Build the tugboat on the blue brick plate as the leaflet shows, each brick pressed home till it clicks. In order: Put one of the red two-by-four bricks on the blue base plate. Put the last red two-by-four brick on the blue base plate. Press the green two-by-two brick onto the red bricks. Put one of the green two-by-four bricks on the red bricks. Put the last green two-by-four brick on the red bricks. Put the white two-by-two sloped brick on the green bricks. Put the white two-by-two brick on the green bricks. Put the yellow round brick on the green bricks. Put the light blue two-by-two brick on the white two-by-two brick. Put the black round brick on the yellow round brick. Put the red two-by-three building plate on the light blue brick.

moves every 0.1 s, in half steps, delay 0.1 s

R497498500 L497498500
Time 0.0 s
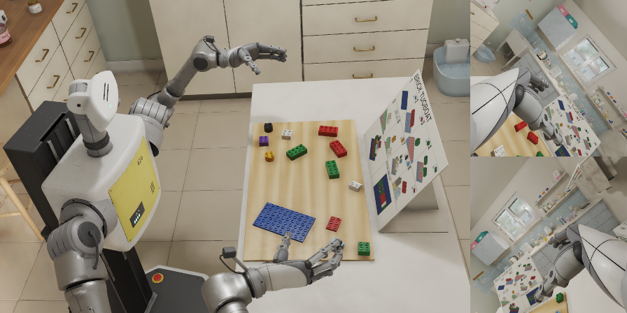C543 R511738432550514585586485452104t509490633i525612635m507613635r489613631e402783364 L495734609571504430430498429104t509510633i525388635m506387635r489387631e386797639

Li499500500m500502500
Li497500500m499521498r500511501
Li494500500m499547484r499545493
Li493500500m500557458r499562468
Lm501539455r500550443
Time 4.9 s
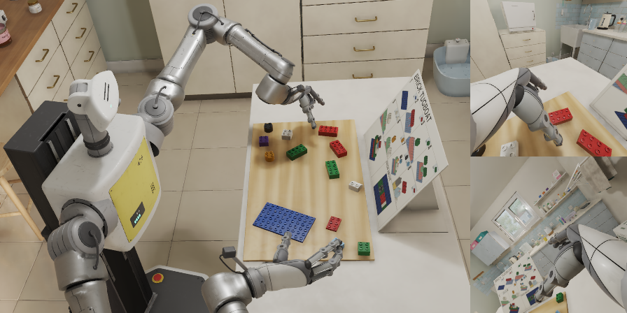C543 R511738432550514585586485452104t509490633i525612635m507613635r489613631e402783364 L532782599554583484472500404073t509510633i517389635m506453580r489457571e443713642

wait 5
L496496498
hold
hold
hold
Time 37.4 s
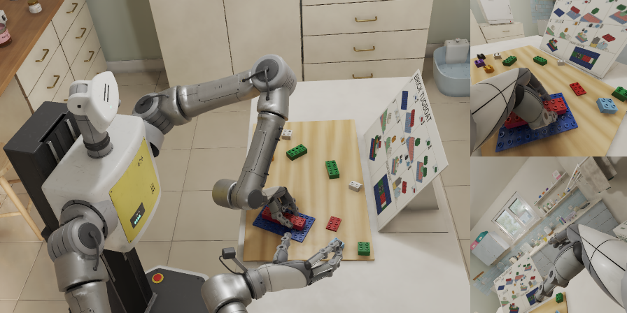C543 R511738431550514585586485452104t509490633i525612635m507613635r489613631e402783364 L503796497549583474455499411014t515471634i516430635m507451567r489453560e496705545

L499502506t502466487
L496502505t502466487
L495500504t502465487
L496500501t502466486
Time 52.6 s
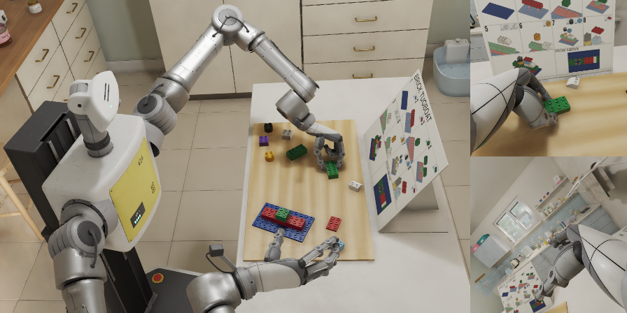C543 R507720420550514585586485452104t509490633i525612635m507613635r489613631e400771358 L538799552504586450400500492015t515473634i517431635m507453578r489457570e462710631

L494478495500498500500t504464486i506534484m500500497r500500497
L491458487500494500500t504464486m500500497r500500497
L477452468501482502500t504464486m500500497r500500497
L466452446500470500500t504465486m500500497r500499497
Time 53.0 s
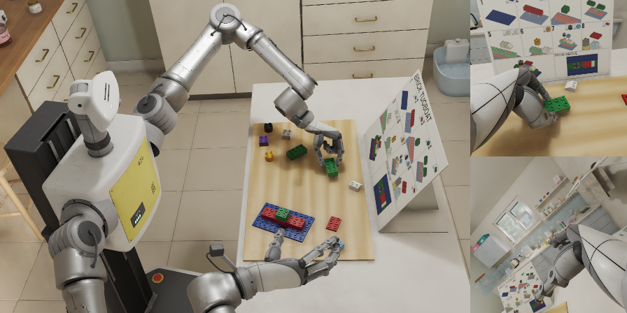C543 R507720420550514585586485452104t509490633i525612635m507613635r489613631e400771358 L537794550505586450401500488014t515472634i516431635m507452574r489457566e460709631

L460460430500462500500t504465486m500500497r500499497e540478459
L455468424500460500500t504465486m500500497r500499497
L454474422502462499500t504465486m500500497r500499498
L454482422502462499500t503465486m500499497
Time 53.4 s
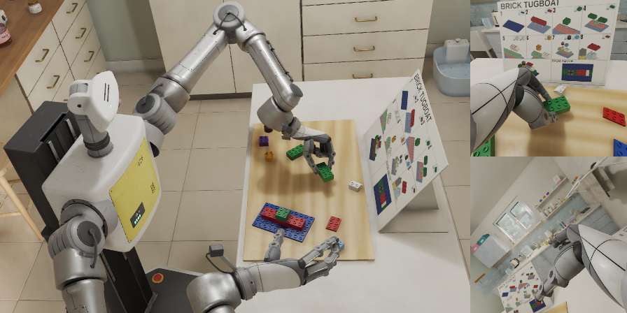C543 R507720420550514585586485452104t509490633i525612635m507613635r489613631e400772358 L529786536518586453407499463014t515472634i517431635m507452570r489455562e466705625

L453486421500462500500t503465486r500498499e585478385
L452488419501462502500t503465487
L452492419501460502500t503465487
L452496419501460502500t503465487
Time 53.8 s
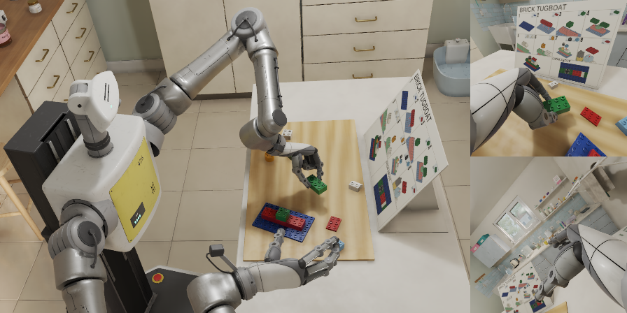C543 R507720420550514585586485452104t509490633i525612635m507613635r489613631e400771358 L520783520530586459421499439015t515472634i517431635m507451568r489453561e482701604

L452500419500462500500t503465486
L450504420500462500500t503465486e544508342
L452512423501462502500t503465486
L457518430501466502500t503465487e517514360
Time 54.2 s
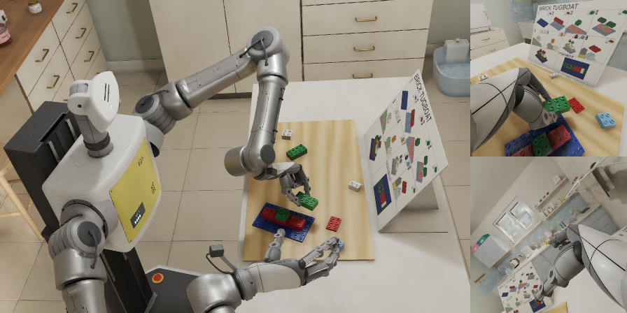C543 R507720420550514585586485452104t509490633i525612635m507613635r489613631e400771358 L510784504540586469441499419015t515472634i517431635m507451568r489453560e494701573

L471530457500478500500t503465487e504508396
L488534484500490500500t503465487e502510444
L496524501t503465486
Lt503465486
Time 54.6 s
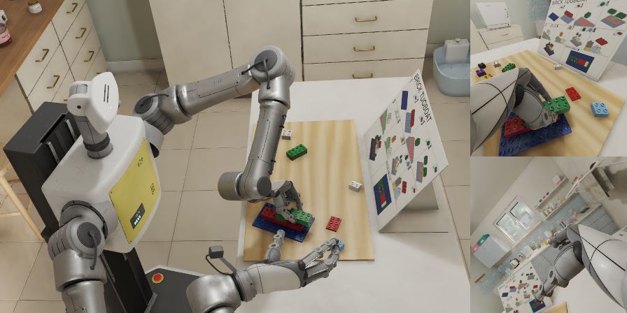C543 R507720419550514585586485452104t509490633i525612635m507613635r489613631e400771358 L506790496544586476453499412015t515472634i517431635m507451568r489453560e496703552

Lt503465487
Lt503465487
Lt503465486
L495504504500500497500t503465486
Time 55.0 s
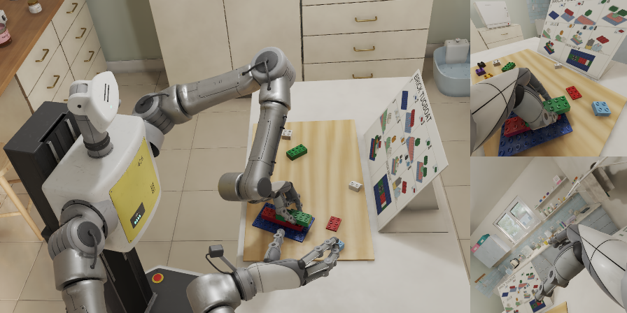C543 R507720420550514585586485452104t509490633i525612635m507613635r489613631e400771358 L506790496544586476453499412015t515472634i517431635m507451568r489453560e496703551

L491508504499500496500t503465487
L492508503t503465487
L497504502499498498500t503465486
L501502502t503465486
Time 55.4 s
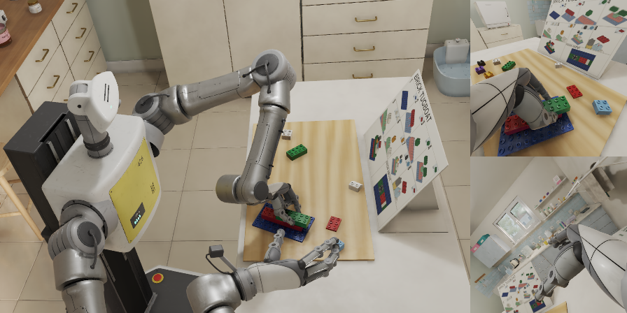C543 R507720420550514585586485452104t509490633i525612635m507613635r489613631e400771358 L505792496545586475453500412015t515472634i517431635m507451568r489453560e497704550

Lt503465487
L501500504t503465487
L500500507t503465487
L497500507t503465486
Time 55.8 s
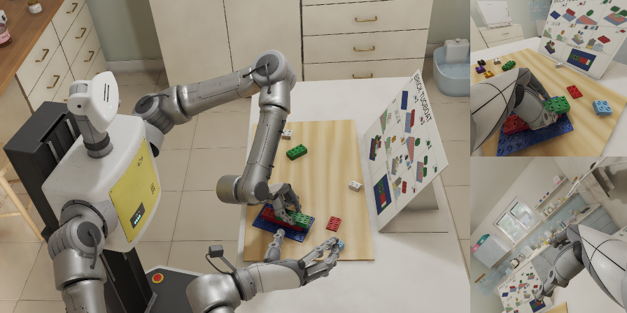C543 R507720420550514585586485452104t509490633i525612635m507613635r489613631e400771358 L505792497546585475453500412015t515472634i517431635m507451568r489453560e497705550

L494500505t503465486
L494500502t503465487
L496500498t503465487
L498500497t503465486
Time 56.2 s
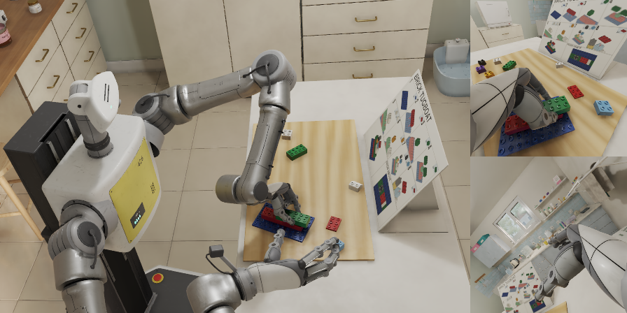C543 R507720420550514585586485452104t509490633i525612635m507613635r489613631e400771358 L505792497546585476453500412015t515472634i517431635m507451568r489453560e497705550

L500500497t503465486
L500504500t503465487
L501510504t503465487
L501518504t503465487
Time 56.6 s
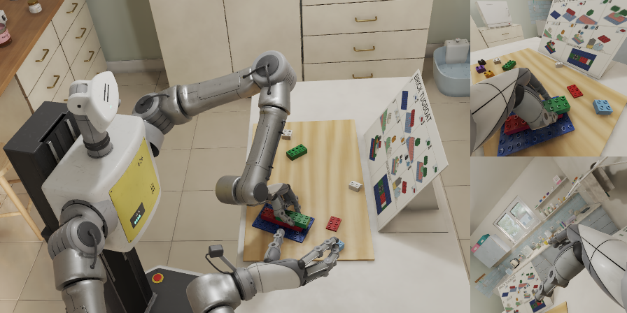C543 R507720420550514585586485452104t509490633i525612635m507613635r489613631e400771358 L505792496546585475453500412015t515472634i517431635m507451568r489453560e497705549

L501524504t503465487
L501522504t503465487
Lt504465487
Lt504465487
Lt504465487
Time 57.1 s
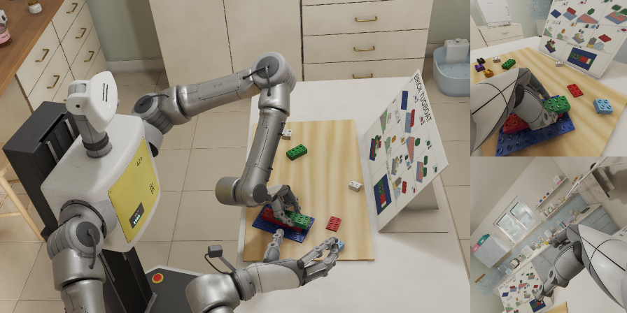C543 R507720420550514585586485452104t509490633i525612635m507613635r489613631e400772358 L505793496547585475453499411015t515472634i517431635m507451568r489453560e497706549

Lt502473492i504526490
L501510504t501491498i501509498
L500502503t500501500i501500500
L500500503i500499500
L500498503i500499500
L500494503t500499500i500499500
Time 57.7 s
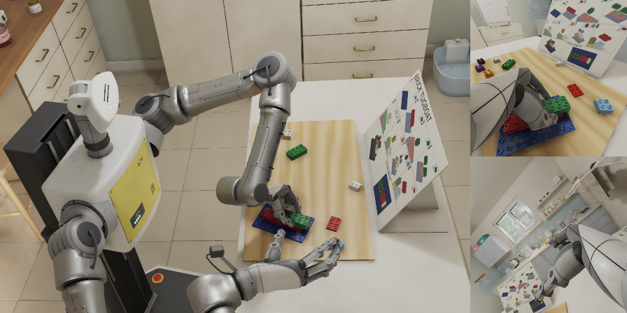C543 R507721420550514585586485452104t509490633i525612635m507613635r489613631e400772358 L505793497546585475453499412018t514475634i517430635m507451568r489453560e497706549

L500488503t500501500i500497500
L498470504t499505500i500493500m500501504r500501503
L498454511500498500500t499508500i500490500m499501506r500501506
L497456537500488500500t499508500i500489500m499500506r500501506e487464527
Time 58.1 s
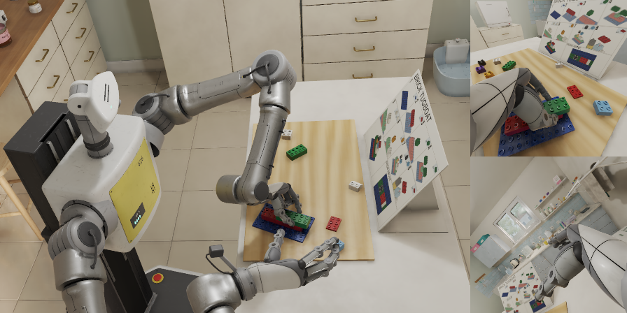C543 R507720420550514585586485452104t509490633i525612635m507613635r489613631e400771358 L505791497546585476453500412022t514477634i517426635m507452569r489454561e496704550

L497470564500476500500t499504500m500500506r500501505e483458532
L500484582500466500500m500501506r500502504e487472537
L501492590502462499500r500502504e488476538
L499498592502460499500e488478535
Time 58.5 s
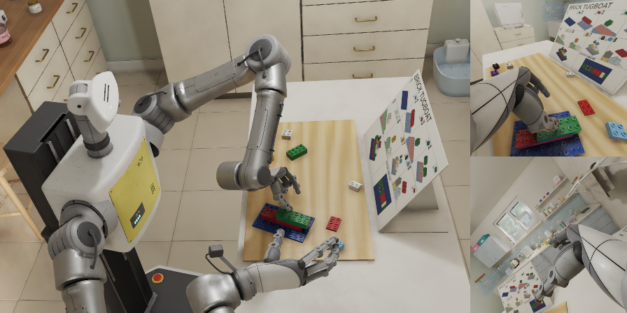C543 R507720420550514585586485452104t509490633i525612635m507613635r489613631e400771358 L505784508549585482467499406034t513484634i517415635m507453578r489456569e493696557

L498500593502460499500m500500501e492490543
L498502593500460500500e497504554
L500506593500460500500e499512560
L500508593502460499500
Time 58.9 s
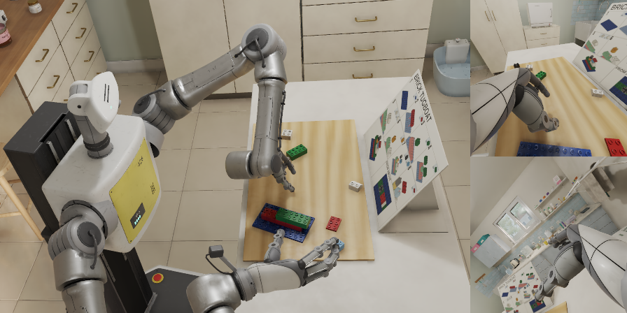C543 R507720420550514585586485452104t509490633i525612635m507613635r489613631e400771358 L505784527553585497494500400034t513484634i517415635m507453580r489457571e491693567

L499508592502460499500
L501506590502460499500
L501508590502460499500
L501510590500460500500
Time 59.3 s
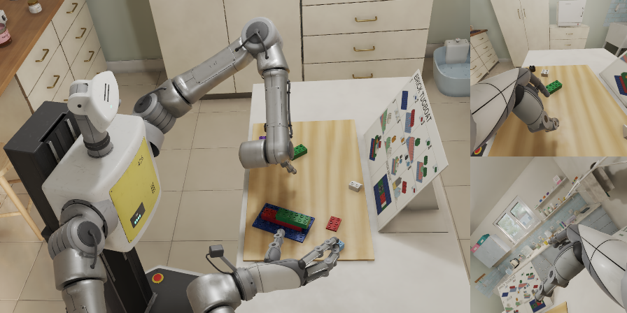C543 R507720420550514585586485452104t509490633i525612635m507613635r489613631e400771358 L505785547552585512523500403034t513484634i517415635m507453580r489457571e490696582

L500512586500462500500e482514560
L499510574502468499500
L500506554502476499500
L499502530
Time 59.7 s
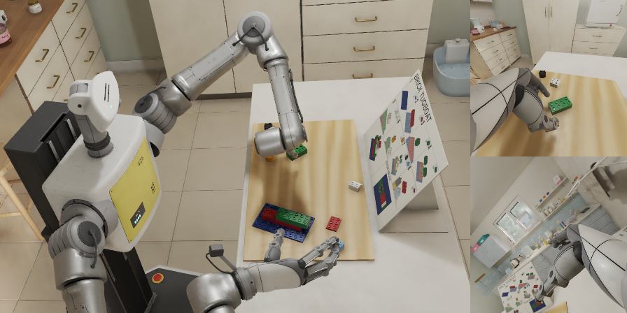C543 R507720420550514585586485452104t509490633i525612635m507613635r489613631e400772358 L506788565547584526548500412034t513484634i517415635m507453580r489457571e486699595

L498500511500496500500
hold
hold
L514520509t500499500i499501500
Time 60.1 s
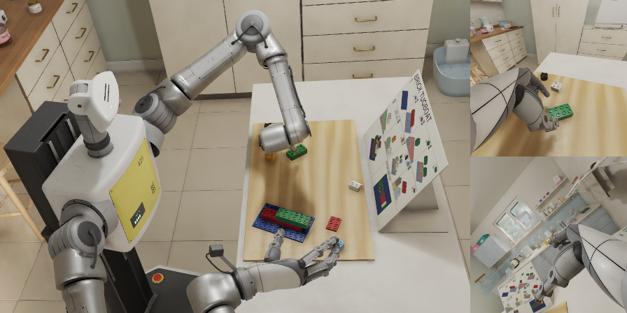C543 R507720420550514585586485452104t509490633i525612635m507613635r489613631e400772358 L506788569546584528553500415034t513484634i517415635m507453580r489457571e485700598

L530540521t501496500i500505500
L531548522i500505500
L524542517502500499500t501496500i500505500
L513526511i500504500
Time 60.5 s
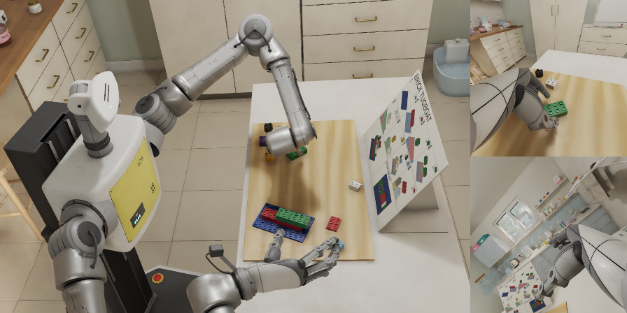C543 R507720420550514585586485452104t509490633i525612635m507613635r489613631e400772358 L510795572545584529553500415029t513481634i516419635m507453580r489457571e486704598

L504512505t501497500i500504500
L500502503t501497500i500504500
Lt501496500i500504500
Lt501496500i500504500
